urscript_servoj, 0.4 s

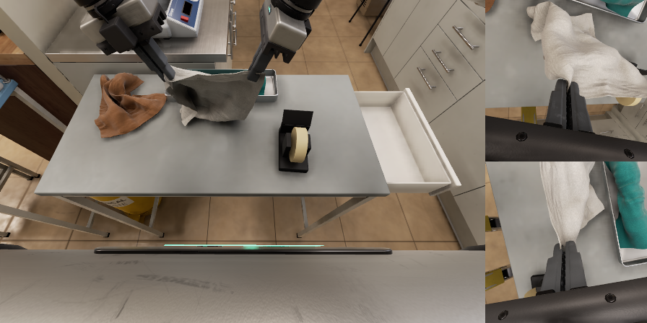R joints 91 31 -85 99 99 -74 -23, 440 -21 988, 0 37 -93, 100 0 0, 2. L joints 89 50 -83 105 103 -80 54, 438 148 989, 0 -34 -94, 1 -94 34, 3. Torso joints 399. Base. Head 0 62. Camera 104 0 1253, 47 0 -88, 0 -100 0
servoj([1.5808, 0.5420, -1.4897, 1.7338, 1.7365, -1.2975, -0.3935]) # right
rq_move(251) # right
servoj([1.5574, 0.8810, -1.4460, 1.8247, 1.7975, -1.4037, 0.9432]) # left
rq_move(248) # left
set_torso([0.399])
set_base([0.000, 0.000, 0.0000])
set_head([0.0023, 1.0826])

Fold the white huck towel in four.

servoj([1.5801, 0.5448, -1.4889, 1.7350, 1.7370, -1.2981, -0.3951]) # right
rq_move(158) # right
servoj([1.5561, 0.8818, -1.4468, 1.8233, 1.7968, -1.4047, 0.9402]) # left
rq_move(245) # left
set_head([0.0048, 1.0808])
